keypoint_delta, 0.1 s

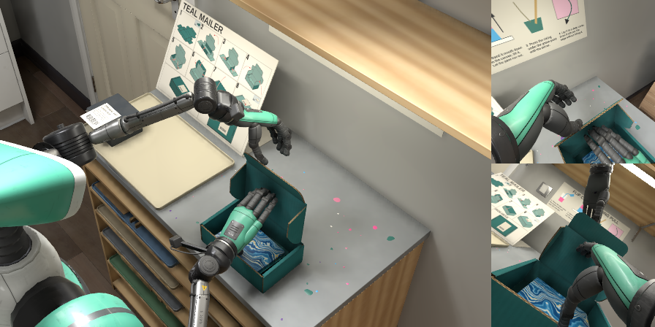R 25 1164 996, 43 65 63, 36 -76 54, 96, tips 9 -37 105, 21 118 117, 4 118 118, -12 118 114, -28 115 94. L 71 1012 1057, 29 91 -30, -85 10 -52, 39, tips 13 -22 124, 21 -76 125, 4 -76 125, -13 -77 122, -27 -79 110. Base. Camera 2083, 0 70 71, 100 -1 0

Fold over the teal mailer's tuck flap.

R504508502499500501499500500t502497498i500500501m500500499r499502499l500501499 L493507484492501497504501506t503508501i500500500m500499499l500500500 B500500500
